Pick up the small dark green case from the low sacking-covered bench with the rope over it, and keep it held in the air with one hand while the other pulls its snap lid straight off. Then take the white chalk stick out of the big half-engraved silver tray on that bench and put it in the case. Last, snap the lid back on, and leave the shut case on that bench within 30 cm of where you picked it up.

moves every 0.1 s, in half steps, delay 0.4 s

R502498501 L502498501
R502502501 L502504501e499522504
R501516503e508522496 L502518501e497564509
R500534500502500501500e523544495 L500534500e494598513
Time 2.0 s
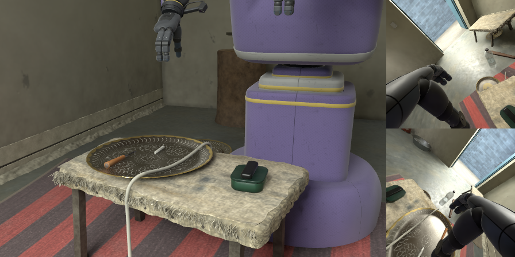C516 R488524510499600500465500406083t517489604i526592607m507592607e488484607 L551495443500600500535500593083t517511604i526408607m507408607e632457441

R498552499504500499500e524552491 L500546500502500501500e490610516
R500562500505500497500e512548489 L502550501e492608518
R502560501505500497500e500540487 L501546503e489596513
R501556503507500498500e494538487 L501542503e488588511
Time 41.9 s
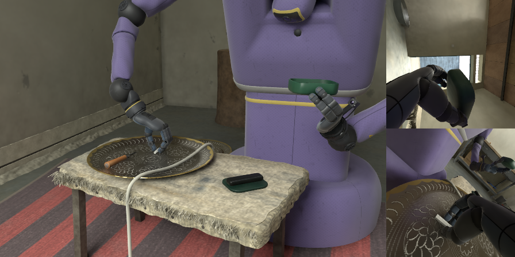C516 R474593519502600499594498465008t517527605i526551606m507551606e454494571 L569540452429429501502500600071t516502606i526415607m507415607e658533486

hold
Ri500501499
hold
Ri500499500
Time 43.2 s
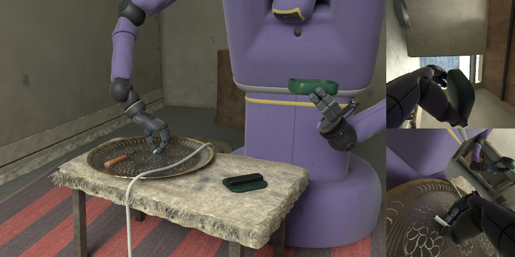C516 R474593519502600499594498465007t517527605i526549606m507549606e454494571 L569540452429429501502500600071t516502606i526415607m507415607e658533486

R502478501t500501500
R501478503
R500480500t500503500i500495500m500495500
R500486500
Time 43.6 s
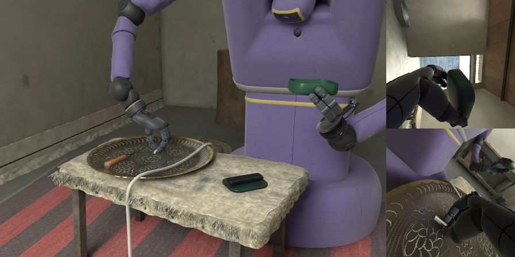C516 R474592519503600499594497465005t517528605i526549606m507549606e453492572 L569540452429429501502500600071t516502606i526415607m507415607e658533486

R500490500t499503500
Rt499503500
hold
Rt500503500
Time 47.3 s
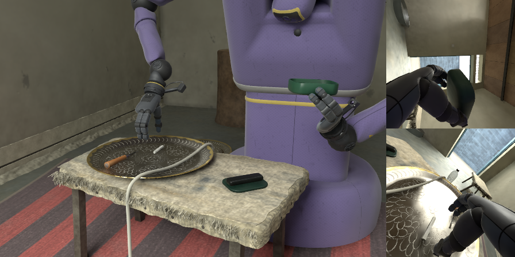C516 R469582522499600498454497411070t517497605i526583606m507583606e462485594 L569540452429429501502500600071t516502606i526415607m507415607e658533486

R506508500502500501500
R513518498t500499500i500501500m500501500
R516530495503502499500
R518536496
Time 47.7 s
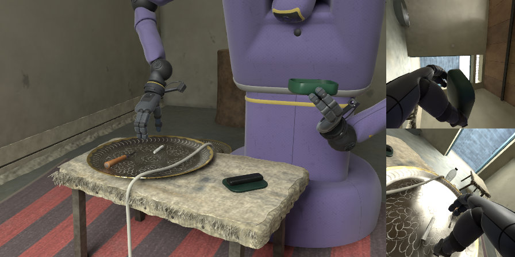C516 R469582523499600498454497411070t517497605i526583606m507583606e462484594 L569540452429429501502500600071t516502606i526415607m507415607e658533486

R513534498503500499500
R506526500
R502518501
R500512500
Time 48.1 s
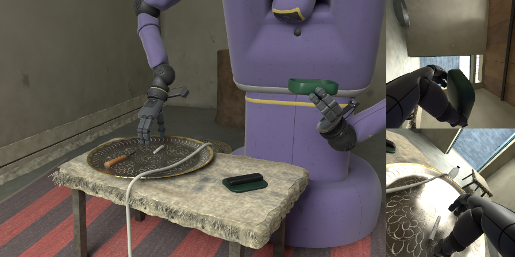C516 R472588522500600499453499412072t517496605i526584606m507584606e465492594 L569540452429429501502500600071t516502606i526415607m507415607e658533486

hold
hold
R501498503m500501500
hold
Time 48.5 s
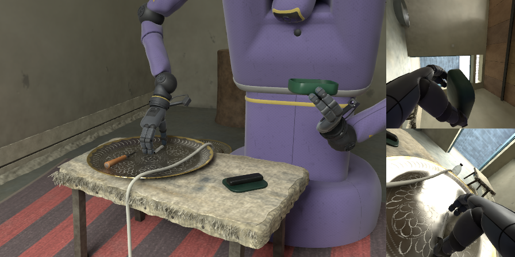C516 R473594522500600500453500412072t517496605i526584606m507584606e468496593 L569540452429429501502500600071t516502606i526415607m507415607e658533486

Rt500502500i500499500m500499500
R502498501500498500500t500506501i500496500m500498500
R504500499500496500500t500509501i500493500m500496500
R503500499500496500500t500511501i500491500m500495500
Rt500498499i500499500m500499500
Rt500496499
Rt500494499m500502500
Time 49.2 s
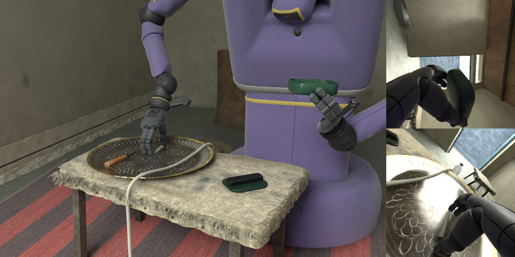C516 R473594521500600500454500411066t517501606i526582606m507582606e468496593 L569540452429429501502500600071t516502606i526415607m507415607e658533486

Rm500502501
Rt500499500
Rt500502500i500499500m500501500
Rt500503500
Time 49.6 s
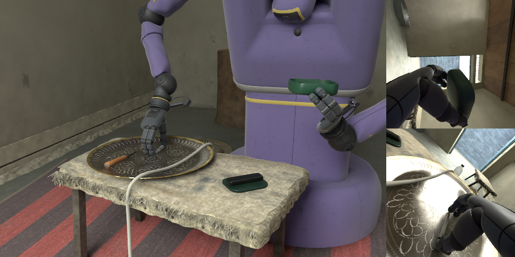C516 R473594521500600500455500411065t516499605i526580606m507580606e468496593 L569540452429429501502500600071t516502606i526415607m507415607e658533486

Rt500506500i500495500m500495500
Rt500506500i500494500m500495500
R501500503t500506500m500494500
Rt500503500i500498500m500499500
Rt500504500i500497500m500498500
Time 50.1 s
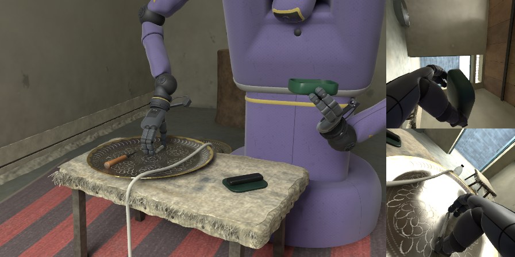C516 R473594521500600500455500411061t517502605i526578606m507579606e468496593 L569540452429429501502500600071t516502606i526415607m507415607e658533486

hold
Rt500504500
Ri500497500
Ri500496500m500498500
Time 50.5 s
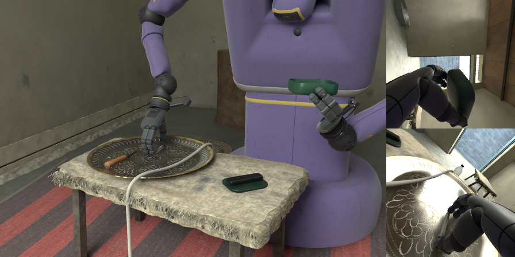C516 R473594521500600500455500411055t517506605i526576606m507576606e468496593 L569540452429429501502500600071t516502606i526415607m507415607e658533486

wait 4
R501498503
hold
R501498503
R501496503
R501492503
R500486500
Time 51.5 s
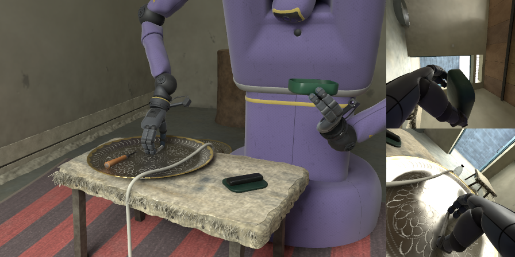C516 R473594521500600500455500411053t516507605i526575606m507575606e468496593 L569540452429429501502500600071t516502606i526415607m507415607e658533486

R500482500
R500480500e495490503
R502480501
R502484501
R500488500
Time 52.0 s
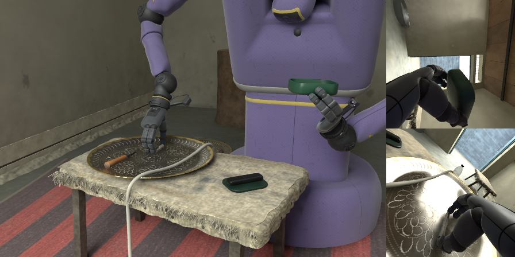C516 R473592521500600500455500411053t516506605i526575606m507575606e466494593 L569540452429429501502500600071t516502606i526415607m507415607e658533486

hold
hold
hold
R501484503
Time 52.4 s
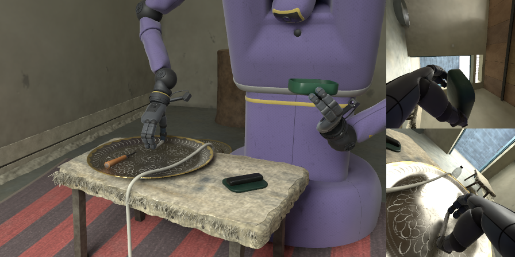C516 R474589521500600500455500411053t516506605i526575606m507575606e465492593 L569540452429429501502500600071t516502606i526415607m507415607e658533486

R499470502
R492452499
R483440494
R461442485
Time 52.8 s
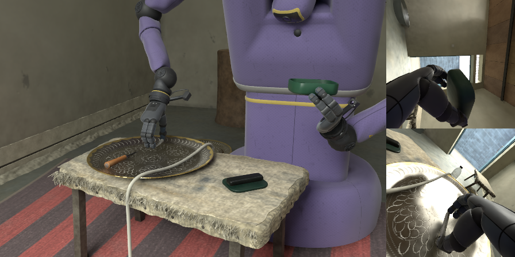C516 R474588522500600500455500411053t516506605i526575606m507575606e465491593 L569540452429429501502500600071t516502606i526415607m507415607e658533486

R441446476500498500500e437418430
R447450463500494500500e436414407
R465452454500488500500t501504500m500498500e446416389
R481450449500482500500e460420385
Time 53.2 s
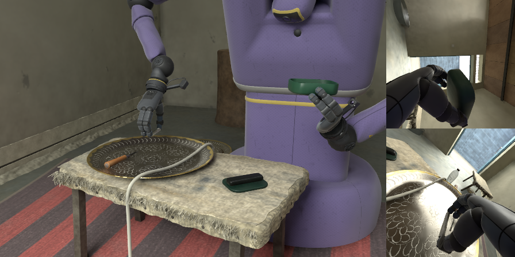C516 R469577520500600500455500411053t516506605i526575606m507575606e456479589 L569540452429429501502500600071t516502606i526415607m507415607e658533486

R509450442500474500500e475432384
R532448435500468500500e487434380
R542450430500464500500e499442382
R544452430500462500500e512442384
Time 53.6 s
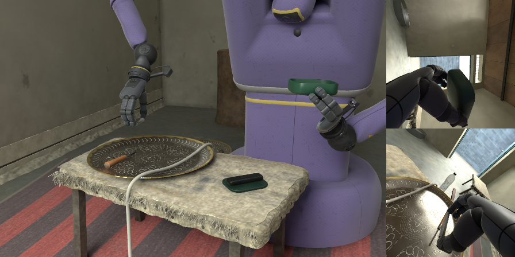C516 R460566510500600500463500407053t516507605i526575606m507575606e444460566 L569540452429429501502500600071t516502606i526415607m507415607e658533486

R546452431500464500500e523444387
R544454430500464500500e527448408 L497498501
R545454429500464500500 L485500499
R544452430500464500500 L467500497
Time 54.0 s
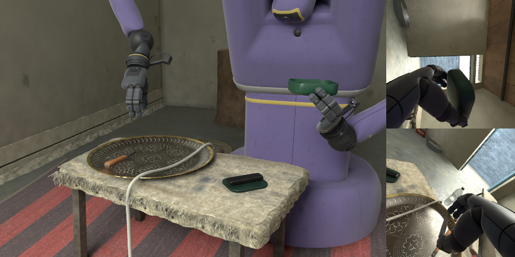C516 R468556494500600500489500401053t517507605i526575606m507575606e444447541 L569540452429429501502500600071t516502606i526415607m507415607e658533486

R544450430498464499500 L446502497
R542452430498464499500 L432506496
R542454430500464500500 L424508494
R544454430500464500500 L424508494
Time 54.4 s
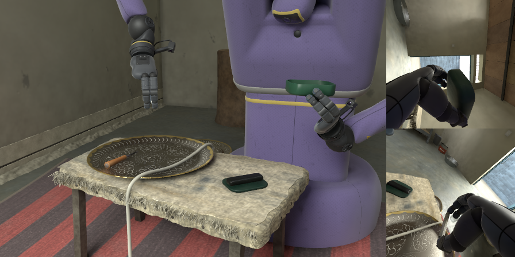C516 R479545476500600500519500402053t517507605i526575606m507575606e450436524 L564540452429429501502500600071t516502606i526415607m507415607e655535486

R544452430498464499500 L425508496
R548454432498464499500 L434506497
R554458438498464499500 L453504497
R563464449500466500500e505526472 L475502498e457488496
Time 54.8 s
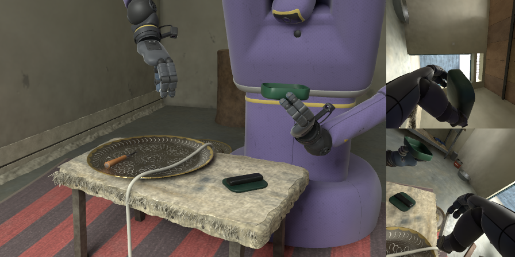C516 R488536461500600500545500411053t517507605i526575606m507575606e456430516 L548543450430429501502500600071t516502606i526415607m507415607e638536486

R574474468500470500500e506530470 L490498499
R578486486498476499500e513520466
R577494498498482499500e515518467 L500498500
R572496505498484499500e509526473
